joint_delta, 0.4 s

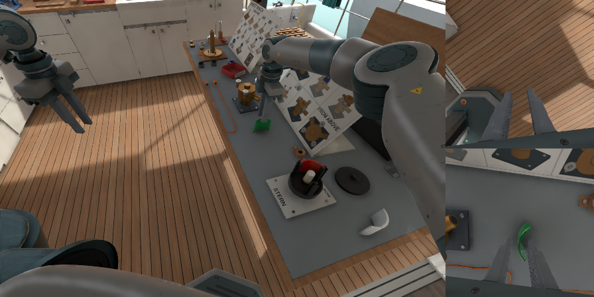R joints 97 -8 -120 42 -61 75 104, 752 54 74, 0 0 -100, -87 -49 0, 29. L joints 65 92 -54 117 96 -99 -55, 407 558 188, 0 -1 -100, 99 17 0, 29. Torso joints 657. Base. Camera 131 25 578, 62 20 -76, 31 -95 0

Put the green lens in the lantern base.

R475494492489489483499500 B500500500
